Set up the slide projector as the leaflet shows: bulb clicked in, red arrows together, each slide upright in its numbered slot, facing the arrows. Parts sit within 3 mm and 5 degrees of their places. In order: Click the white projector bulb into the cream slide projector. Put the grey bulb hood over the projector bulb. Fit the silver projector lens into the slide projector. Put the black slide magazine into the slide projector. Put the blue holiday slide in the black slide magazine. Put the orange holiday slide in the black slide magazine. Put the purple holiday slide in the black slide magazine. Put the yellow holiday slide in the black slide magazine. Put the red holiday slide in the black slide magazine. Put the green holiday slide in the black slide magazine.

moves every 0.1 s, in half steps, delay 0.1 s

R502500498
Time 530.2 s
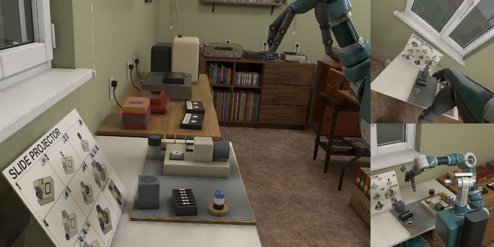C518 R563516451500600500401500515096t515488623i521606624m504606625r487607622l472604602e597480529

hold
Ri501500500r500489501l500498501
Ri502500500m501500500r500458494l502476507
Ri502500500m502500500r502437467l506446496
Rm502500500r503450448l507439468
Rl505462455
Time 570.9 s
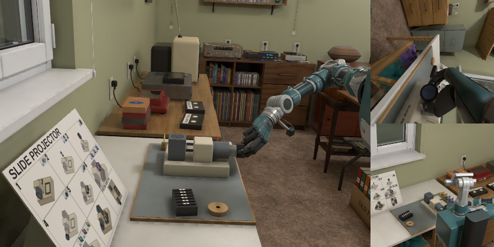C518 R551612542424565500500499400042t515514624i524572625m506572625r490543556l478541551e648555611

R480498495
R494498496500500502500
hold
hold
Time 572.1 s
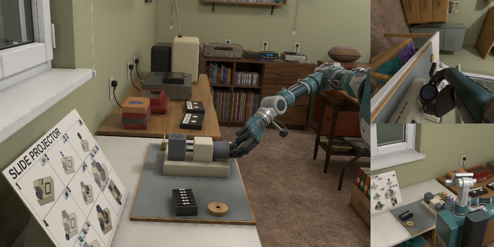C518 R546612542422563500499499400048t515511624i524574626m506574626r490543556l478541551e644558611

R502498496t500491500i500514500m500518499r501497504l501498505
R514490497t500488500i499517500m500518500r500500505l500499504
R522478495t500486500i499517500m500516500r500500503l500499503
R506466478501498492500t500485498i499515499m500515500r500500502l500500502
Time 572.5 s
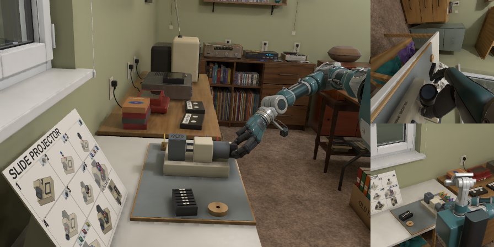C518 R547611542422563500499499400077t515500625i524591626m506593626r490541561l478540555e645557611

R479460455503496484500i500511498m500511499r500500502e446510498
R451468429504494472500r500500502l501500502e391530489
R436480412504494464500m500502500r500500502e356544474
R429492403503494460500i500501500r500500502l500500502e336546453
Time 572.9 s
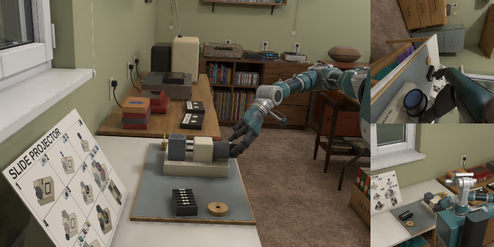C518 R542605532432573499502500400096t515487623i524605624m506606625r490541563l478539557e636559611

R429498401503494460500r500500502l500500502e337528437
R429508401503492460500t503506502
R431512402503492460500t501503501r500499501
R431516402503494460500t500501501r500499501
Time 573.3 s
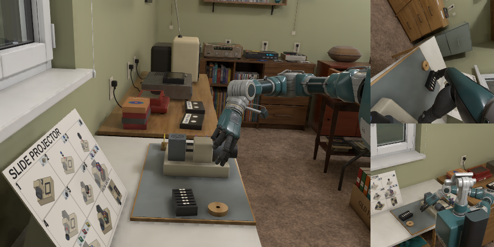C518 R527606513455589498507501400096t515488623i524606624m507606625r490541565l478539560e603566599

R431518402505494462500t500499500
R431522402505494462500
R431522404504492464500
R436524414504494466500e420498359
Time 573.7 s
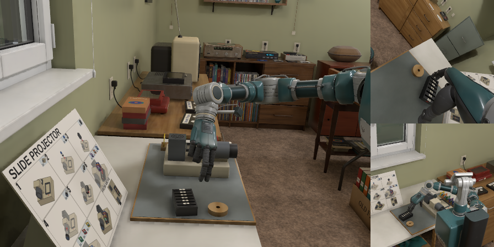C518 R514611494483598499512501401096t515487623i524606624m507606625r490540566l478539560e578567576

R445524428502496470500e439496366
R467524454503498482500e468500410
R489526479e489508459
R500520498
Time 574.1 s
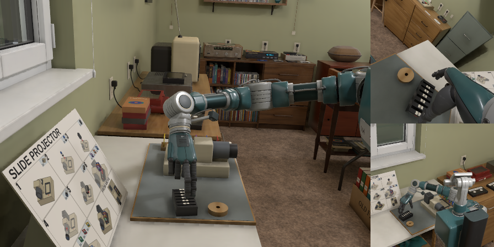C518 R505616481501600500515499401096t515487623i524606624m506606625r490540566l478539560e565567551

R500512502
hold
hold
hold
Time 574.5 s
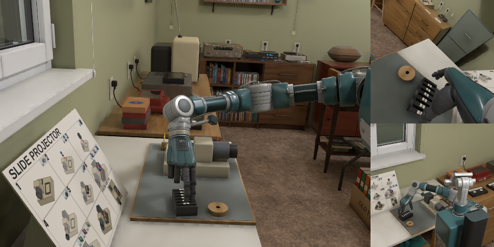C518 R505618482500600500515500401096t515487623i524606624m507606625r490540566l478539560e565568550

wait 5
R502498500
hold
hold
hold
Ri500502499
Rt500494497i499508496m499505497r500500504l501499501
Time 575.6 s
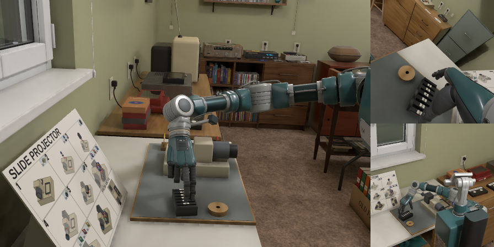C518 R505618482500600500515500401096t515487623i524606624m507606625r490540566l478539560e565568551

Rt499486493i498516491m499513493r498509529l501500516
Rt499481487i498520485m498519487r496544547l497520540
Rt502483486i498513489m498518486r493580535l492563538
Rt502489490i499509491r499574511l489583507
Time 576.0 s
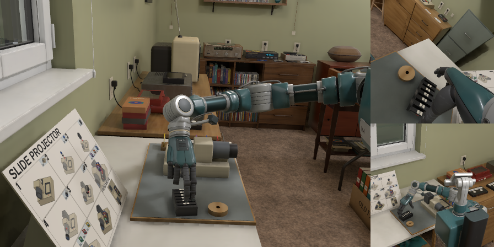C518 R505618482500600500515500401096t514474616i522621616m505619618r488550598l479540580e565568551

Rt499495495m499506495r502548490l493563483
Rt499498499r503519490l499527481
Rr501508495l501508491
R502512500t500505505i500495505m500494505r501494506l503493507
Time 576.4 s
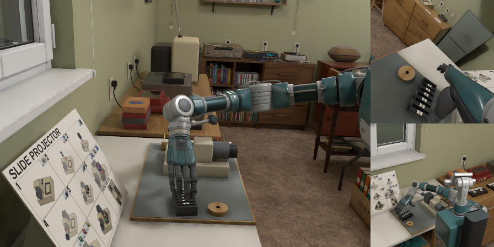C518 R505618482500600500515500401096t515464606i521629607m504630608r487628606l469623586e565568550

R502530500t500511509i500489510m500488510r500489510l502490511
R502544500t500512508i500489509m500488509r500488509l502490510
R502544498t500510506i500487509m500488509r500488508l501490508
R502532498t500506504i500487509m500488508r500488508l500489508
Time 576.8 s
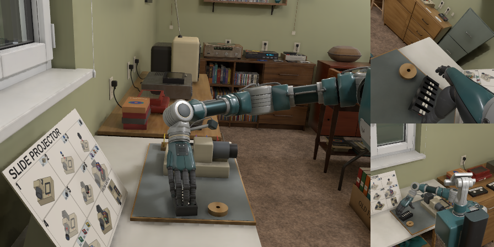C518 R505623482500600500515500401096t515473614i521620615m504620617r487620614l472615595e565571550

Rt500504502i500488507m500488506r500488506l500490507
Rt500503502i500487505m500487503r500488503
Rt500504502i500495502m500495501r500494501l500497502
Rt500507504i500502499m500496500r500496500
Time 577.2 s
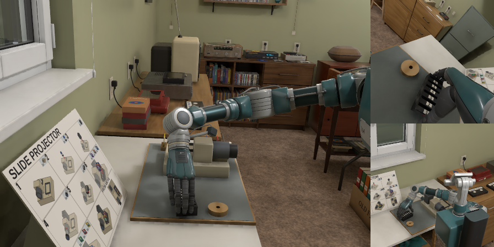C518 R505628482500600500515500401096t515480619i521606624m504605625r488605622l472602604e565573549

Rt500508504m500498501
Rt500510504r500500499
Rt500516503i500492502m500494501r500498501
R502500498498500500500t501534503i500482504m500488500r500494501
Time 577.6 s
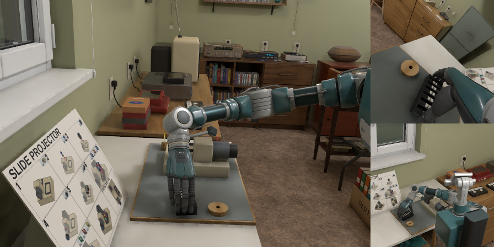C518 R505627482500600500515500401096t515485622i521607623m504602625r487602621l472599605e565573549

Rt501549500i499474504m500483500r500490502
Rt501544501i499479504m501485500r500493501
Rt499533502i500484503m501487500r501494501
Rt499523503i500489503m501490501r501495501
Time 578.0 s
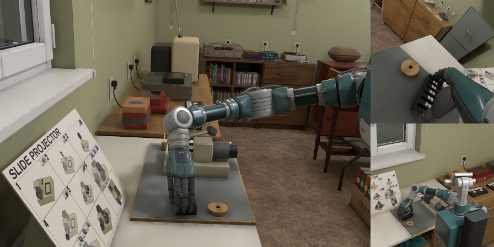C518 R505627482500600499515499401096t516489623i520603624m503603625r487603621l472599605e566573549

R504498498t498513502i500493502m501493501r501494501
R504474504500504500500t498509501i500496501m500494500r500495501
R505446516500510500500m500492500
R506436536500522500500t497509501i500494501m501491500e512470557
R512446555500532500500t496519502i500488503m501487501r501493501e523474579
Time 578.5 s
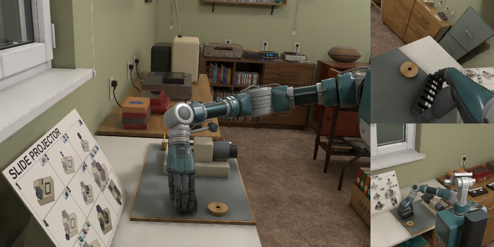C518 R505622483500600500512500401096t517490623i521605624m503604625r487603621l472599605e566571552

R512456563500538500500t496529502i500483504m501485501r501491502e532478584
R510458565498540500500t496530502i500483504e536480580
R510458563500540500500t496532504i500481504m501483500r501494501l500496502
R512458563500540500500t496523504i500485504m501486500r501495501
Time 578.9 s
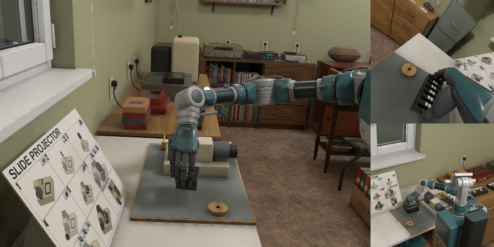C518 R507613496500600499488499401096t516490623i521604624m504603625r488603622l472599605e572566568

R512456563500538500500t498520504i500489503r501494501
R510458563500538498500t500521505i499492502m500488500r500495501
R510460563500538498500t501535505i499485503m500485500r500494501
R510460563500540500500t503554502i499476503m500481499r500492501
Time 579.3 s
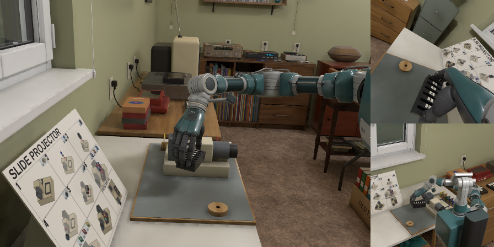C518 R509604509500600499461499408096t513486622i521601626m504601625r488601622l472595607e580561582

R510464565500540500500t502554502e545472549
R512474565502540500500i499475503m501480499
R511484567504540500500i499472504m500478499r500490502
R511492579504540498500t495547500i499468505m500474499
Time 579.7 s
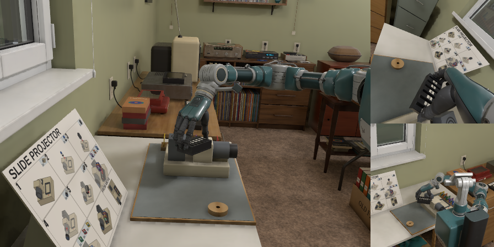C518 R511597520499600498438498421096t519492625i521606624m504605625r488604621l472595607e589556591

R511490571500538498500t500554499i499472504m501479500r500494501
R510492561502538500500
R510496557502540500500t501557500i500474504m501482500
R510502563502540500500
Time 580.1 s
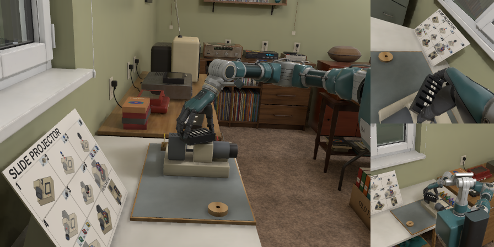C518 R514595536500600499419499442096t518489624i521603625m504602625r487602622l472595607e599554598

R509502572502540498500
R508506582504542498500t498554499i496471504m498478499
R509508574502542498500t498526496i498483500m499488499r500495500l500499501e537490519
R512506561502540500500t497494501i500499500m500499500r500497500
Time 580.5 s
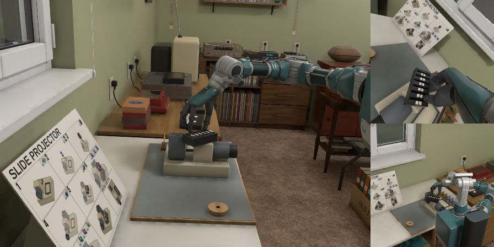C518 R516595549500600499406499466030t519538626i521580629m504585625r487597622l472595607e607554603

R512514559502540500500t495467500i501502497m500495501r500482499l500487502
R512524555502536500500t496461498i501507497m500501501r500489499l500495501
R506522536500524500500t497459494i501512497m500507500r500499499l501498501
R503508512t499476497i500516499m500514500r500512500l501508499
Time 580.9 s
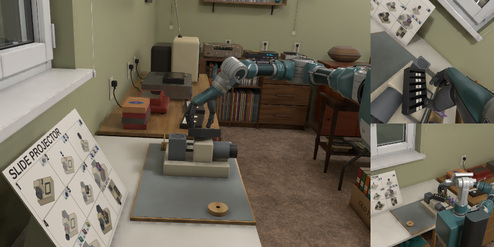C518 R518598562500600499400500492047t515517625i521578626m504580626r488583622l472586609e614553606

Rt501489501i500516500m500517500r500516500l500509497
Rt501497503i500512500l499510496
R502498498500500500500t501500502r500506500
hold
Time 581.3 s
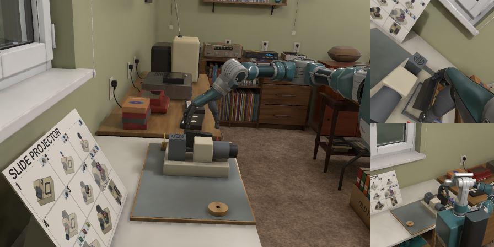C518 R518599563499600499400499496091t515492624i521599626m504599626r487599622l473596607e614553606

Rl500502499
hold
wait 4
R500500502488500501500t500498500i500502500m500502500r500502500l500501499
R499500508476498502500t500493498i500507498m500508499r500508499l500506497
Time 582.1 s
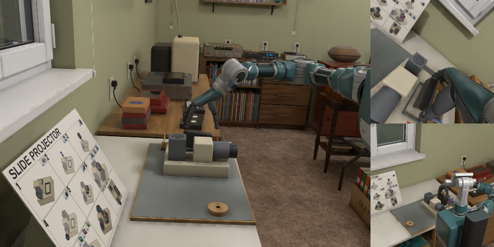C518 R518599563499600499400499497092t515493624i521601626m504600626r487601622l472600604e615553606

R499500514466498502500t500487495i500512495m500513496r500513496l501507495
R499498512462498503500t500485493i500514492m500515492r500512495l500512492
R499500512460498501500t501483490i500516490m500517489r500517489l499515489
R497498512460496501500t498484488i500514489m500515489r500517487l497516486
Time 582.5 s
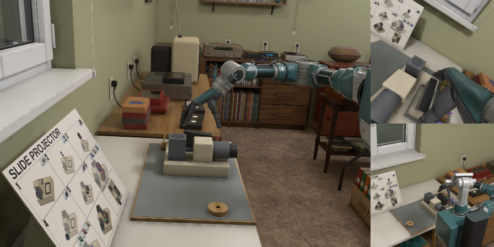C518 R518599565498598478400497495096t515481620i521612622m504613622r487613618l473605601e619555608

R497500512460496503500t499489491i500512489m500511491
R497502512460498503500t500495494i500507493m500506495
R497506514460498503500l499504496
R497508514460498503500l499504496
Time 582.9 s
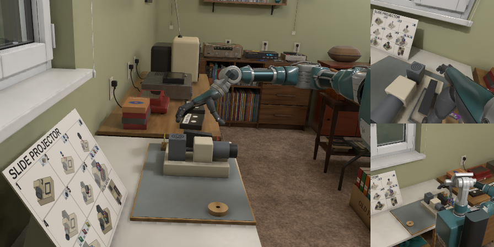C518 R517599567498588452400494494096t515465608i521628609m504628610r487629606l471619591e622558608

R495512514460498503500t500499500l499504495
R495514512460498501500l499503496
R495516512460498501500e487532491
R497518512460498503500
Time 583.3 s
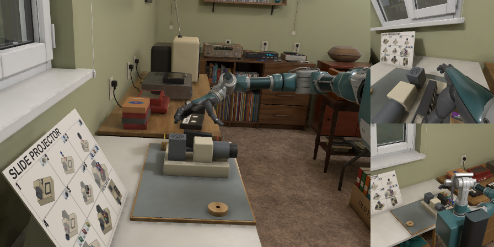C518 R516601570497572430401491495096t515465608i521629608m504629609r487630605l470622587e622564607

R497516512464498502500
R499514510468498502500e485550483
R498510506478498502500e487540485
R500508502486500501500e491530489
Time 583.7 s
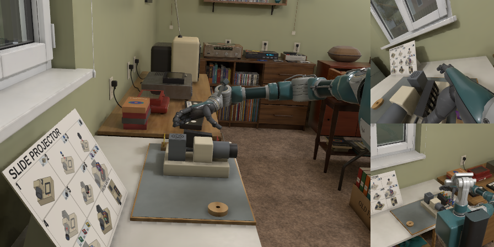C518 R515603572497552415401488496096t515464608i521629607m504629609r487630605l470622587e620572605

R500500498492500501500e493522490
R502500498
hold
hold
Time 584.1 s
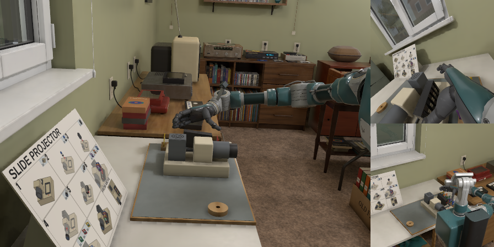C518 R514605572497546411401487496096t515464608i521629607m504629609r487630605l470622587e619576603

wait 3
R503516486500500498500t500506505i500495504m500494505r500494505l502494506e498516494
R502534474502500498500t500512509i500490509m500489509r500489509l502489511e497530488
R502544472t500512509i500489509m500488510r500488509l501488510e497538484
R501534484t500509506i500488509m500488509r500488509l500489508e497534484
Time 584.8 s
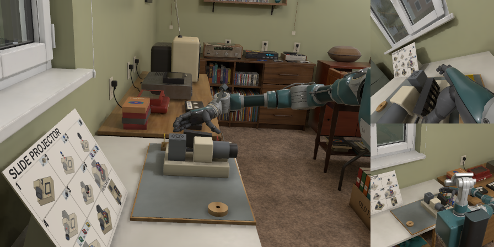C518 R514608570498546411401488496096t515470612i521624612m504624614r487624610l472615594e619579602

R503520492i500487508m500487507r500488508l500490507e497524490
Rt500504501i500487507m500486505r500488506l500495503
Rt500504502i500487505m500488503r500488503l500498502
Rt500506503i500498501m500496501r500494501l500499500
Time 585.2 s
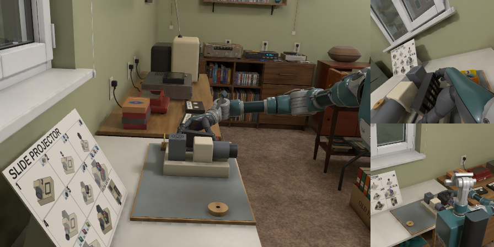C518 R514613568498547412401488496096t515479619i521609623m504607624r487609621l472603603e619584601

Rt500508504i500503499m500497500r500496500l500501500
Rt500509504i500505498
Rt500508502i500490503m500497501r500494500l500497502
Rt500525504i499478505m500491501l500493504
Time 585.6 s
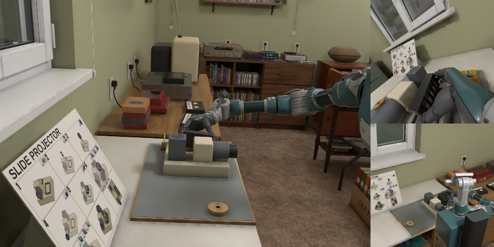C518 R515613568498547412401488496096t515486622i521607623m504603625r488601622l472604603e619584601

Rt501543501i499470504m500484500
Rt501545501m500484500
Rt501536503i499479503m500489501
Rt500525503i500484503m500492501
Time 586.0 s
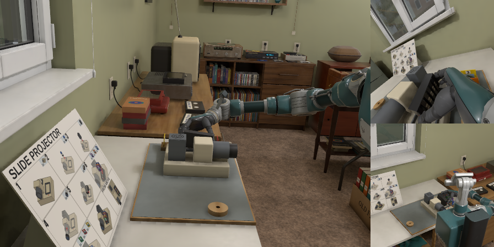C518 R515613568498547412401488496096t515488623i521602625m504601625r488596622l472597606e619584601

Rt499515502i500489502m500494500
R502490496t499508501i500492502m500495500
R502474496t499507501m500494500
R504466496508500499500t499504500i500492502m500495500
R504474496520502499500t499502500i500492502m500496501
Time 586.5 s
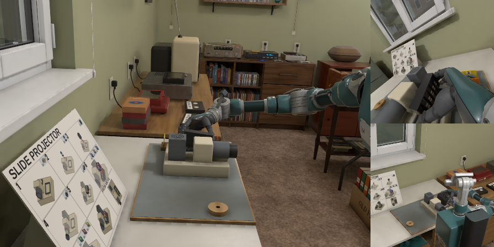C518 R514611568498547412401489496096t515488623i521604624m504603625r488596622l472597606e619583601

R504484496532502500500t500501500i500494502m500497501
R504488494538502499500t500505501i500494502m500495501
R505488492542502499500t501521504i499486503m500491501
R505488490542504499500t501540503i499476503m500486500
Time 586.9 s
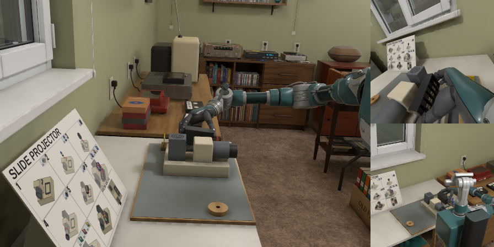C518 R515608568498562422401490495096t515486622i521603625m504602626r487596622l472597606e621576604

R505488490542504499500t502548501i499471503m500484500
R503490492542502499500t502546501i499473502m501481499r500499500
R503492492542502499500t502542504i500474500m501483499r500493500l501495502
R505492490540502499500t501532505i500479501m501486500
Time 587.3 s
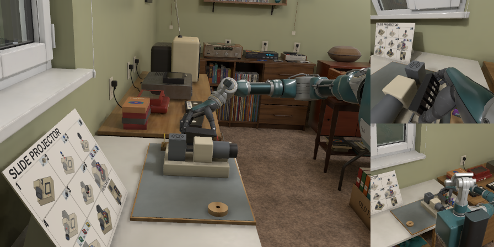C518 R516607567497582443400493495096t514488623i521601625m504601626r488596622l472597606e622569606

R505492488540502499500t501523505i500486501m500489500
R505494490542502499500t501521505i499489501m500490500r500499500
R505496490542502497500t501531505i499485501m500488500r500498500e482482497
R505498490542504497500e478484496
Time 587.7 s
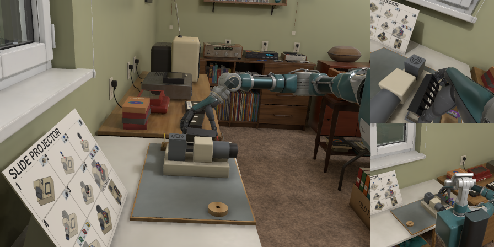C518 R516606566498595468400496495096t515485622i521599625m504599625r487592622l473592608e620565607

R505498488542504499500t500530505m500489500
R505500488542502499500t500528505i500485502
R505502488542502499500
R503506490540502499500
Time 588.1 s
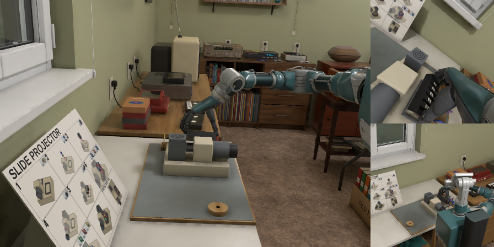C518 R517607566499600496400499497096t515486622i521599624m504599625r487592622l473592608e616563606

R503508490540502499500
R503508490542502499500t499530505
R505508488540502497500
R505510490536502498500
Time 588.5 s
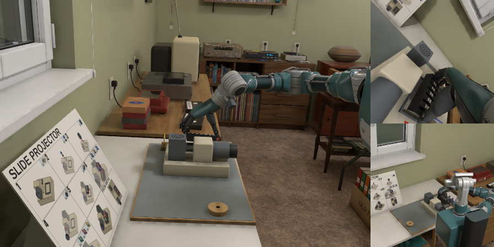C518 R517608565500597524400500498096t516486622i521599624m504599625r487592622l473592608e609564603

R504506494528502498500
R504504496520502499500
R504500496512502501500
R502500496506500500500
